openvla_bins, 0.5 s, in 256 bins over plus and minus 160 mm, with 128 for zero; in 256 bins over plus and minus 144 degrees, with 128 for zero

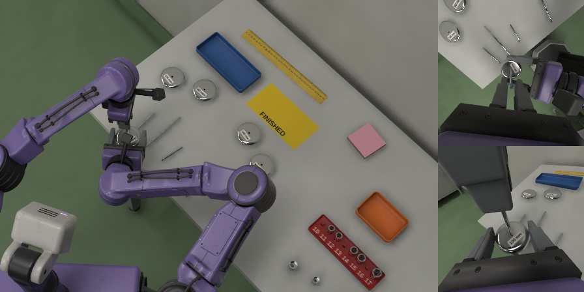R -234 -26 1872, 4 -58 81, 100 7 1, 70. L -230 -64 1789, -4 41 91, -14 90 -41, 19. Camera 2643, 4 -41 -91

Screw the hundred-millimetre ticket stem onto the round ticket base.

128 128 128 128 128 128 162 128 129 131 130 107 80 49
